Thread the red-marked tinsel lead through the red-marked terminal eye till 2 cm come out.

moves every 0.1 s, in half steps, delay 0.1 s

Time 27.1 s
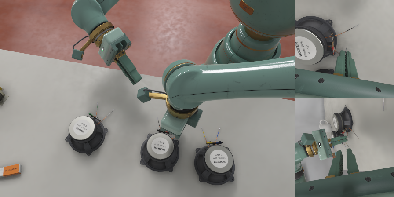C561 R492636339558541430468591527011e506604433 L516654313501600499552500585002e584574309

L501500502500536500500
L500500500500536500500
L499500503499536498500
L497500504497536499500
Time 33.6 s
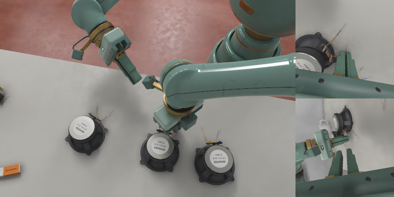C561 R492636339558541430468591527011e506604433 L516655314501600499578500562002e582574310

L504496498501464502500
L502496499501464502500
L501496497500464500500
L503498496500464500500
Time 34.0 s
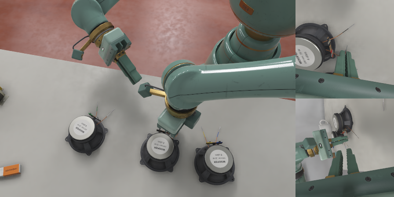C561 R492636339558541430468591527011e506604433 L516654313501600500558500581002e584574309

L504498498500464500500
L504498498500462500500
L502498499500462500500
L502500499500464500500
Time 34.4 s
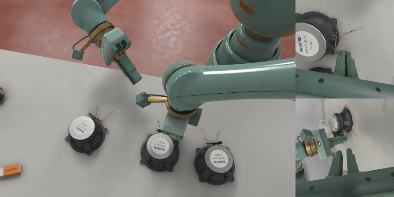C561 R492636339558541430468591527011e506604433 L516654312501600500533500594002e584574308

L502500499500464500500
L500498500500464500500
L501498502500464500500
L501498502500464500500
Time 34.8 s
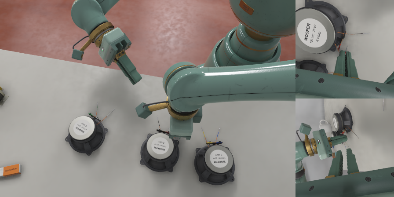C561 R492636339558541430468591527011e506604433 L517654312500600500506500600002e585575308

L501498502500470500500
L499498503500478500500
L499500503500486500500
L500500500
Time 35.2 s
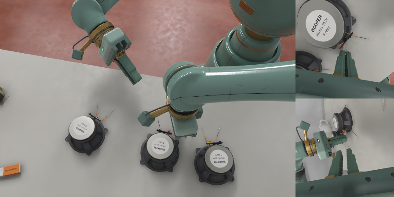C561 R492636339558541430468591527011e506604433 L516654312500600500483500599002e585576308

hold
hold
L501498502500496500500
L501498502500488500500
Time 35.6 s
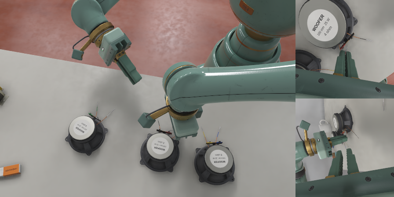C561 R492636339558541430468591527011e506604433 L516654312500600500480500598002e585576308

L501498502500478500500
L498498501500472500500
L498498501500468500500
L499498503500466500500
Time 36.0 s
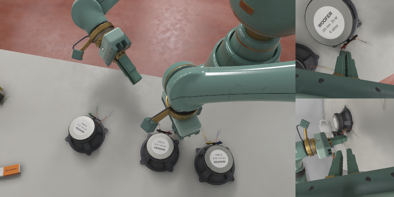C561 R492636339558541430468591527011e506604433 L516654313500600501463499593002e585576308

L499498503499464498500
L499498503499464498500
L499498503500466500500
L499500503500468500500
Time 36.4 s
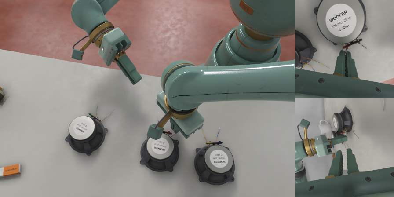C561 R492636339558541430468591527011e506604433 L516654313500600500440500580002e584577308

L499500503500476500500
L499498503500484500500
R505502497 L500498500
R514504491
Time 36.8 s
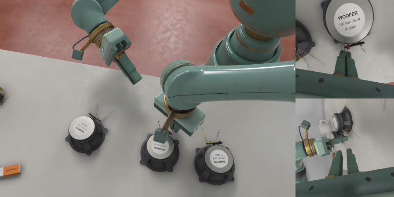C561 R492636339558541430468591527011e506604433 L515654313500600501428500569002e584577309

R523508482
R529512477
R534516475
R536516474e521516483
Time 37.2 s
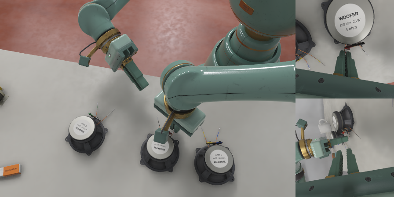C561 R497638335559541430468591527011e508605431 L515654313500600500428500569002e584577309

R536516474
R534516475
R534514475
R534514475
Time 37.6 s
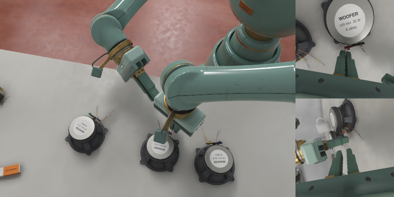C561 R504642329558541430468591527011e513608427 L515654313500600500428500569002e584578308

R534514475
R533514475
R524510482
R516506488
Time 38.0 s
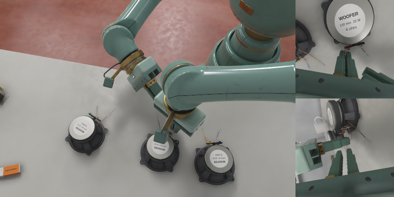C561 R512645324559541430468591526011e517607422 L515654313500600500428500569002e584578308

hold
hold
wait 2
L501498502
hold
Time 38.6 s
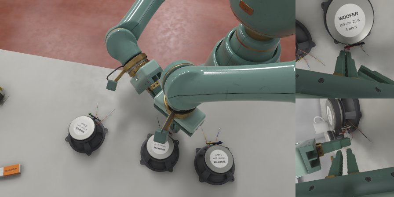C561 R513646323558541430468591527011e519606421 L515654313500600500428500569002e584578308

hold
L499500503
hold
hold
L502498499
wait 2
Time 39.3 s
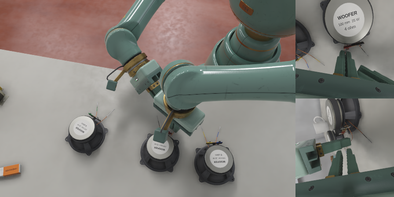C561 R513646323558541430468591527011e519606421 L515654313500600500428500569002e584578308

hold
hold
hold
L500498500
hold
L500500500
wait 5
L500498500
hold
L499498498
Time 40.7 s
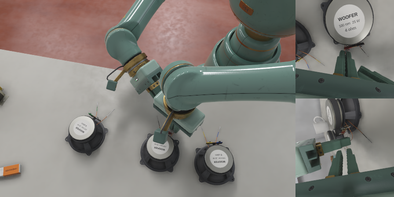C561 R513646323558541430468591527011e519606421 L515654313500600500428500569002e584578309

hold
L500498500
L500498500
L499498498
hold
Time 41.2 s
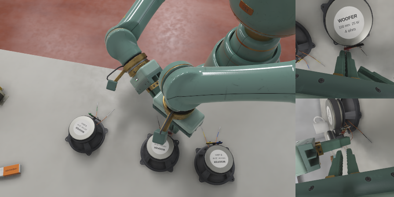C561 R513646323558541430468591527011e519606421 L515654313500600500428500569002e584578309

hold
hold
R497496504 L500500500496498502500
R491494509 L498500501494496505500
R483490515 L498500501493496508500
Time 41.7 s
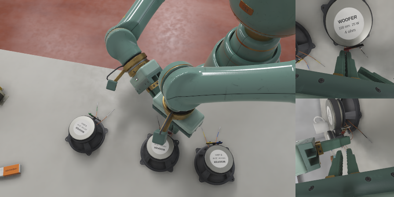C561 R513646323558541430468591527011e518606421 L514654312500600500427500569002e584578309

R478486519 L499500503493498508500
R473486522 L501502502492498506500
R472484525 L500502500492496506500
R472484525 L499502498491494509500
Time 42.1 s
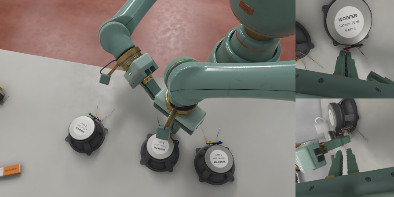C561 R508643327558541430468591527011e515607425 L514654313494600494426500567002e586577308

R474484524 L499500498489494510500
R473484522 L499500498488496508500
R469484524 L498500501488496508500
R472484525 L498502501489494510500
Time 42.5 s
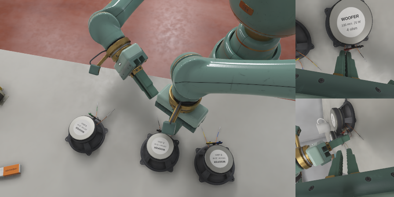C561 R501640332558541430468591527011e511608429 L514655312488598486423500564002e587577307

R472484525 L499502498489494510500
R473486522 L499500498490496507500
R475486521 L500500500492496506500
R481488516 L499500503495498504500
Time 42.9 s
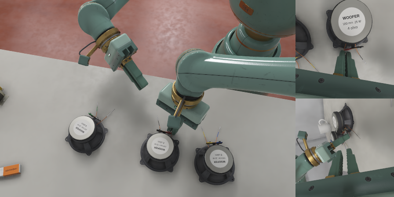C561 R495637337558541430468591527011e508606432 L513655312483596478421500561002e588577306

R488492512
R495496507
hold
hold
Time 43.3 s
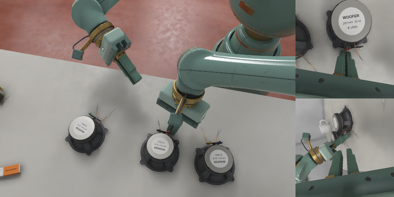C561 R492636340558541430468591527011e506605433 L513655312481595476420500561002e588578306

hold
L501498497495498503500
L501498497490496507500
L499498498487494511500
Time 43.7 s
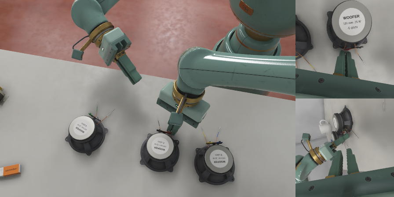C561 R492636339558541430468591527011e506605433 L513655312480594473420500560002e588577306

L499500498487494511500
L497500499486494509500
L498500501488494508500
L499500498488496508500
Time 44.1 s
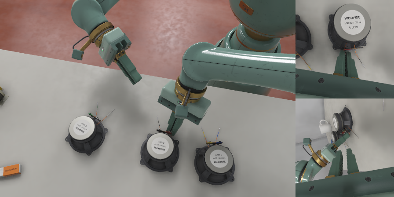C561 R492636339558541430468591527011e506605433 L512655311475590463417500556002e588578306

L501500497487496506500
L499500498487494506500
L497498499488494508500
L500500500490496507500e489494505
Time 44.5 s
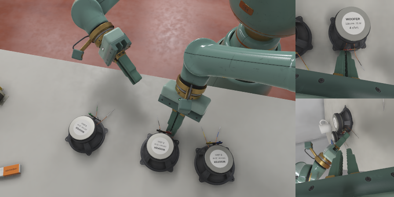C561 R492636339558541430468591527011e506605433 L512655311472584455415500553002e587578307

L500498500492498506500
L500498500495498503500
hold
hold
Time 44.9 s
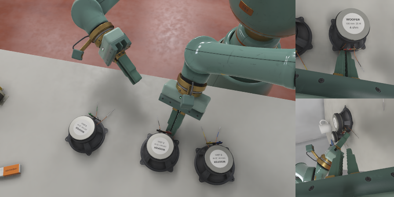C561 R492636339558541430468591527011e506606433 L512655311470581450414500551002e585577308

L500498500498500501510
hold
L501500502500500500500
hold
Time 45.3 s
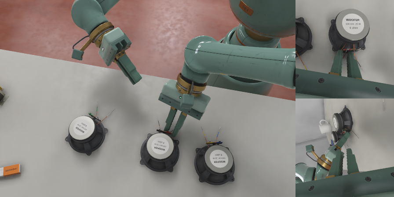C561 R492636339558541430468591527011e506606433 L512655311470581449414500551012e585577308

hold
hold
L504500503507506497500
L507502505514512491500
L508504507518516487500
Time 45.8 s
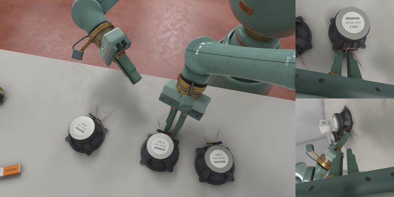C561 R492636340558541430468591527011e506606433 L512656311470583453416500554012e586577308

L508504507520516486500
L507504510520516486500
L506502508517514489500
L504502505508508494500
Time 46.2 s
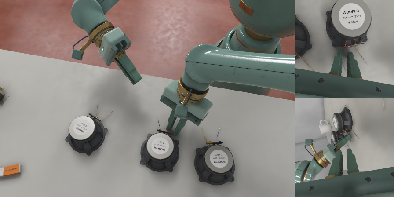C561 R492636339558541430468591527011e506606433 L514657313475592469423500563012e589577306

L502500504504502498500
L501498502
hold
hold
L503498501503492496503
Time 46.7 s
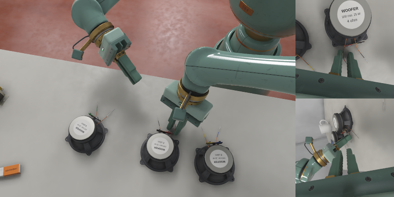C561 R492636339558541430468591527011e506606433 L514657313475593472424499565012e590577305

L504498503506484495505
L503496505511476495500
L503496507513472494503
L501496506514470491500
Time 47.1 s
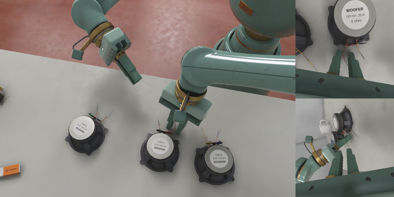C561 R492636339558541430468591527011e506606433 L514657314481595474417499556017e588578306

L503496505514470491500
L503494507514470493500
L503494507514470493500
L503498505513470496500
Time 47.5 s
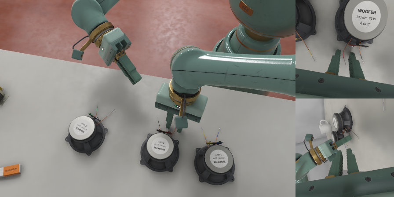C561 R492636339558541430468591527011e506606433 L515656315492598481407499536020e585578308

L501500506514470498500
L503502507514468498500
L503502507514468498497
L503502505513470498500
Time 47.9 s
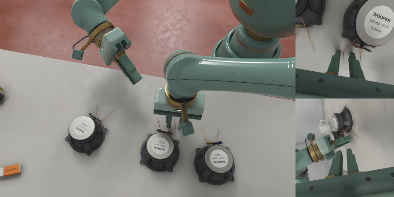C561 R492636339558541430468591527011e506606433 L515656316498600491401499513020e585580308

L501502506511474499495
L500506504508480498500
L501506502506488499500
L501504502
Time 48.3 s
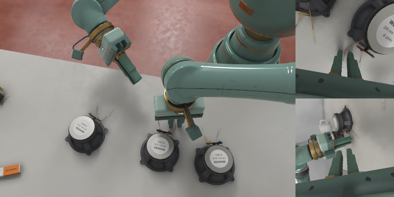C561 R492636339558541430468591527011e506606433 L515657317500600499400500493012e584582309

hold
hold
hold
L503502501
hold
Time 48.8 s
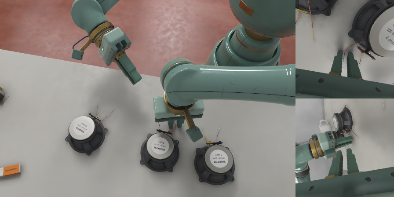C561 R492636339558541430468591527011e506606433 L515658317500600500400500491012e585583309

L502502499
L500500500500500500497
hold
L501498502500500500497
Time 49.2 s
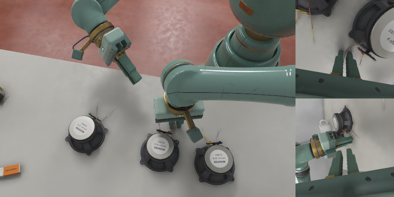C561 R492636339558541430468591527011e506606433 L515659317500600500400500491008e585583309

hold
hold
hold
L502500499496508500500
L503498501491516500500
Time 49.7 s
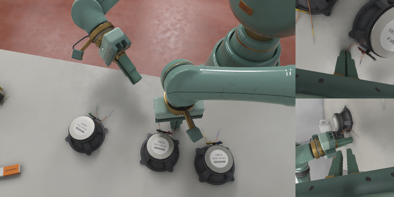C561 R492636339558541430468591527011e506606433 L515659317500600500400500492002e585583309

L503498501486524498500
L504498503483528497500
L504496500481530498500
L504496500481532498500
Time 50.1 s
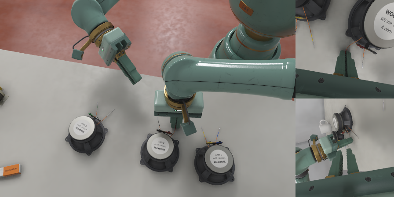C561 R492636339558541430468591527011e506606433 L516658317501599489401502510002e583581309

L504496500483532497500
L503498501483532497500
L503498501483532497500
L504496498485532496500
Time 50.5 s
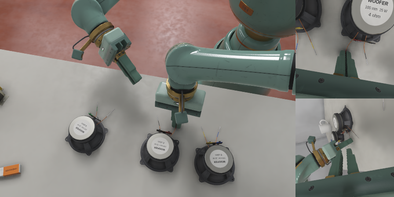C561 R492636339558541430468591527011e506606433 L516658317498597476406506534002e582578310

L504496498485532496500
L504498498486530498500
L504496500486532498500
L504496500483532497500
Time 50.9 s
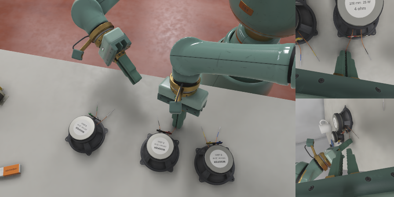C561 R492636339558541430468591527011e506606433 L517658317494594466417514554002e581576310

L504496498483532497500
L502496499485532496500
L503498496487532495500
L501496497485532496500e495482504
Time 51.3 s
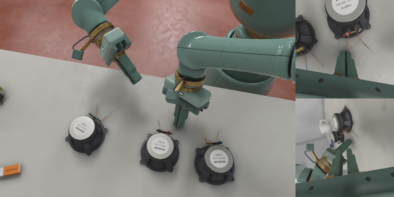C561 R492636339558541430468591527011e506606433 L518657317487590458433523570002e581573310

L502496499485530496500
L502496499487532495500
L504496498486532494500
L503496496486532494500
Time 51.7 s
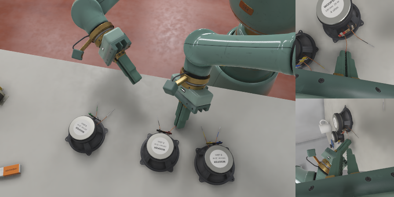C561 R492636340558541430468591527011e506605433 L518656316479585452453534581002e581570311

L502494499487534495500
L502494499487532495500
L501496497487532495500
L501496497487532495500
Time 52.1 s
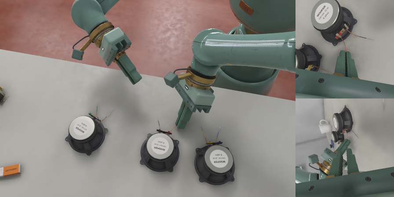C561 R492636339558541430468591527011e506605433 L518655316470581450476544586002e582567310

L501496497488532494500
L501496497488532494500
L499494498488534494500
L499496498488534493500e504482500
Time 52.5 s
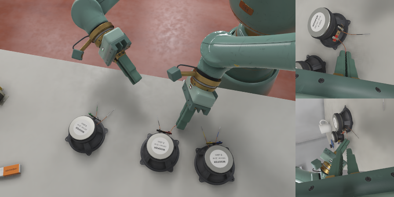C561 R492636339558541430468591527011e506605433 L518655315461578451499553585002e583565309

L501498497488532493500
L499496498488532494500e515498490
L501498497491528495500e522508485
L499498498494520496500
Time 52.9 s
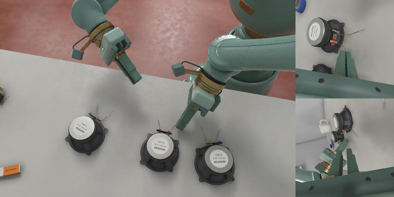C561 R492636340558541430468591527011e506605433 L518654314454576455522560577002e585563309

L500498500497510499500
L501498502498504501500
hold
hold
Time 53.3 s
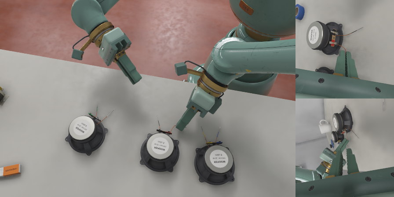C561 R492636340558541430468591527011e506605433 L518654314451575456528561574002e587563307

L500500500500500500514
hold
L501498502
hold
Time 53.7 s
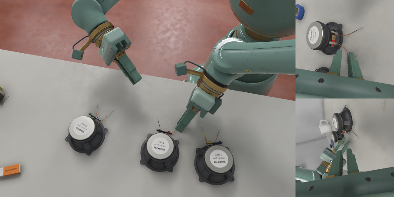C561 R492636339558541430468591527011e506605433 L518654314451575456529561574016e587563307

L501498502499500498504
L500496500500506496500e512508492
L500492500498514492500e525512483
L503490501498524487500e532510483
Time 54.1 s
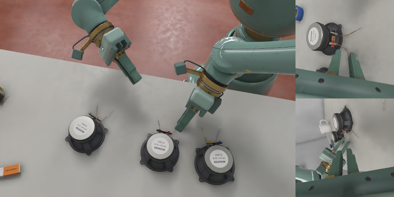C561 R492636340558541430468591527011e506605433 L517654314452576457532561573020e588564307

L502488504498530486500e533506482
Re503502496 L501486502497532484500e527500487
L501488502498532481503e517490494
L501488502498532483500e515490495
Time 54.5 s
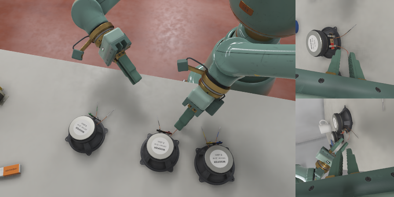C561 R492636339558541430468591527011e506606433 L518651314453581466554557562022e594565303

L502492504498532483500e513496494
Re500502500 L501494502498532481500e511502495
L499498503496534482500
L502500504497534484500e500496500
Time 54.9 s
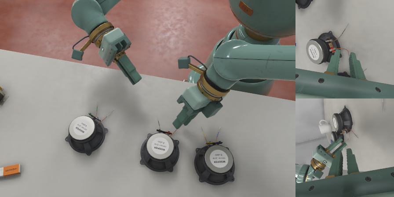C561 R491635339558541430468591527011e506606433 L518650315457587476575549545023e597564302

Re500500500 L503498505498532483500e500504500
L500498504498532481500
L500500504498532481500
L500502504498534483500e488508503
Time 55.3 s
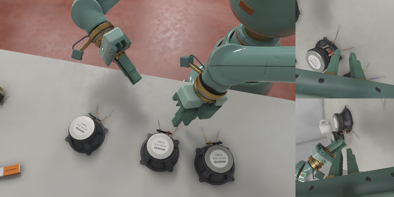C561 R492635339558541430468591527011e506605433 L518650315464592483589539523023e597563303

L500500504497534484500
L502500504496532482500
L500498504496532482500
L501502506498532481500
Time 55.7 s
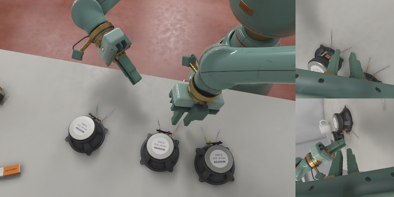C561 R492636339558541430468591527011e506606433 L518650316474596489596526499023e594563304

L500502504498532483500
L502502504498532483500
L501504506498534481500
L501504506496534482500
